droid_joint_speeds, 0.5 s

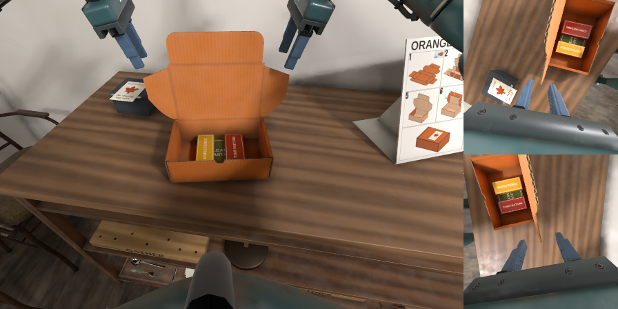R joints 101 24 -78 55 -85 96 -57, 616 -165 244, 14 21 -97, 99 -2 13, 59. L joints 103 23 -82 53 -82 94 -59, 621 162 245, 15 -21 -97, -99 -1 -15, 31. Torso joints 333. Base. Head -4 45. Camera 111 -6 444, 71 -5 -71, -7 -100 0

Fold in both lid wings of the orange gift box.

[-0.08, 0.09, -0.01, 0.19, -0.01, -0.07, 0.09, 0.71, -0.08, 0.07, 0.00, 0.19, 0.00, -0.08, 0.07, 0.72, 0.000, 0.000, 0.000, 0.000, 0.00, 0.00]
